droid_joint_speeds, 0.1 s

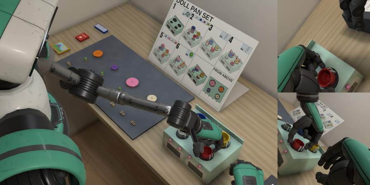R joints 23 22 -1 83 84 -74 -70, 538 -172 136, 21 46 -86, 36 79 50, 12, tips 15 33 124, 21 60 125, 4 61 125, -12 61 122, -28 63 109. L joints 40 7 -52 88 4 -80 49, 524 -41 98, 0 1 -100, -100 6 0, 29, tips 14 -16 124, 15 -77 126, 7 -44 74, -10 -39 64, -22 -40 59. Torso joints 291. Base. Camera 99 -584 1029, 24 66 -71, 94 -34 0

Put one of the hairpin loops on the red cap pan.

[0.00, 0.00, 0.00, 0.00, 0.00, 0.00, 0.00, 0.87, 0.000, 0.000, 0.000, 0.000, 0.000, 0.000, 0.000, 0.000, 0.000, 0.000, 0.000, 0.000, 0.000, 0.000, 0.000, 0.03, 0.00, 0.02, 0.06, 0.02, -0.08, -0.02, 0.70, 0.000, 0.000, 0.000, 0.000, 0.000, 0.000, 0.000, 0.000, 0.000, 0.000, 0.000, 0.000, 0.000, 0.000, 0.000, 0.000, 0.000, 0.000, 0.00]
